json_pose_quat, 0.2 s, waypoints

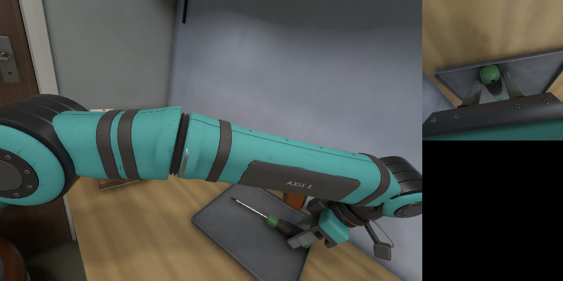R 963 -269 23, -20 32 -93, -85 -52 0, 46. Camera 584 -435 389, 43 78 -45, 90 -39 19
{"arm": {"position": [0.963, -0.269, 0.023], "rotation": [0.092, -0.857, 0.479, 0.167], "gripper": 0.046}}

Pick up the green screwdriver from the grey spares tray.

{}
